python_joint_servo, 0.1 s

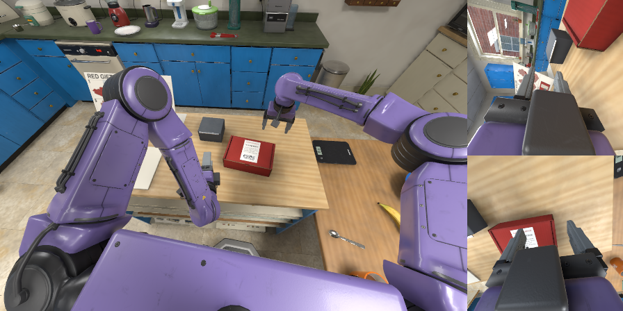R joints 107 17 65 71 -49 -86 79, 616 -80 170, 14 -1 -99, -7 -100 0, 85. L joints 117 0 28 139 -96 -139 131, 427 169 141, 96 24 -18, -17 -4 -98, 41. Torso joints 831. Base. Head 10 56. Camera 120 14 655, 55 10 -83, 17 -98 0
right.servo_j([1.872, 0.295, 1.130, 1.240, -0.859, -1.498, 1.372])
right.gripper.move(0.085)
left.servo_j([2.042, -0.008, 0.487, 2.428, -1.672, -2.424, 2.292])
left.gripper.move(0.041)
torso.move(0.831)
base.move(0.000, 0.000, 0.000)
head.move(0.175, 0.976)

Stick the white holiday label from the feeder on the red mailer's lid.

right.servo_j([1.937, 0.405, 1.133, 1.357, -0.842, -1.537, 1.386])
left.servo_j([2.044, -0.006, 0.487, 2.428, -1.669, -2.424, 2.292])
torso.move(0.830)
